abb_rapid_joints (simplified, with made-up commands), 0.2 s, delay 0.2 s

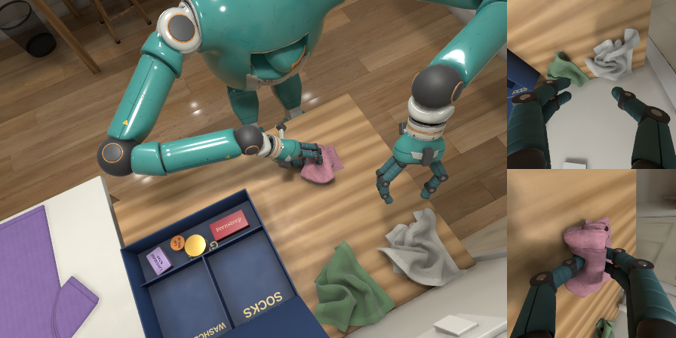R joints 84 67 -70 132 63 -41 15, 411 -11 32, 18 67 -72, 20 69 69, 20, tips 0 -18 146, 12 19 148, -12 18 147. L joints 121 63 -76 101 -98 71 139, 619 98 203, 48 -17 -86, 34 94 0, 60, tips 0 39 146, 12 -38 147, -12 -38 147. Torso joints 383. Base. Camera 719 -216 852, -39 5 -92, 34 94 -9
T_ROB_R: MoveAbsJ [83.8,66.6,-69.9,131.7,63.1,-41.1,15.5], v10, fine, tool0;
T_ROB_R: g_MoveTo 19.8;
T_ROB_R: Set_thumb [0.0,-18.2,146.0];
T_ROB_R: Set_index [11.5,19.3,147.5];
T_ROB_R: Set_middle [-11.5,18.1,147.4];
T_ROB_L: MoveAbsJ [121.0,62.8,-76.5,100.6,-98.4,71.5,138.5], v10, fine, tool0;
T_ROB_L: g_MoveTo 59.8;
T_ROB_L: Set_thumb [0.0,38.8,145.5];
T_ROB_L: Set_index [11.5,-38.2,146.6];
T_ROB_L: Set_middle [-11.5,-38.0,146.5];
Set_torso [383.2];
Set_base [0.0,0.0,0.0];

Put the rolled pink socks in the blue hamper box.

T_ROB_R: MoveAbsJ [83.4,66.5,-69.8,131.7,62.6,-40.8,15.6], v10, fine, tool0;
T_ROB_R: g_MoveTo 1.2;
T_ROB_R: Set_thumb [0.0,-17.9,146.0];
T_ROB_R: Set_index [11.5,5.7,146.9];
T_ROB_R: Set_middle [-11.5,5.0,146.9];
T_ROB_L: g_MoveTo 60.4;
T_ROB_L: Set_thumb [0.0,39.1,145.5];
T_ROB_L: Set_index [11.5,-38.4,146.9];
T_ROB_L: Set_middle [-11.5,-38.5,146.5];
